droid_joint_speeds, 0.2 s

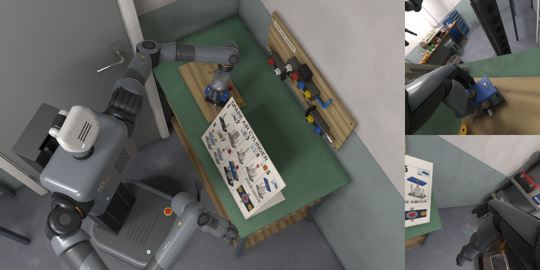R joints 71 47 -59 112 -130 90 -105, 505 0 296, 0 0 -100, 100 0 0, 96, tips 17 -13 122, 29 106 124, 6 107 125, -18 107 121. L joints -29 66 20 81 106 -95 -118, 238 597 91, 1 0 -100, -1 100 0, 43, tips 17 -16 123, 26 -76 124, 6 -76 124, -14 -42 56. Torso joints 729. Camera 621 -265 1745, -20 35 -91, 91 41 -4

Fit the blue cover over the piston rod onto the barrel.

[0.00, 0.00, 0.00, 0.00, 0.00, 0.00, 0.00, 0.00, 0.000, 0.000, 0.000, 0.000, 0.000, 0.000, 0.000, 0.000, 0.000, 0.000, 0.000, 0.000, 0.00, 0.00, 0.00, 0.00, 0.00, 0.00, 0.00, 0.70, -0.011, 0.061, 0.011, 0.000, -0.026, 0.005, 0.000, -0.031, 0.010, 0.000, 0.000, 0.000, 0.000]
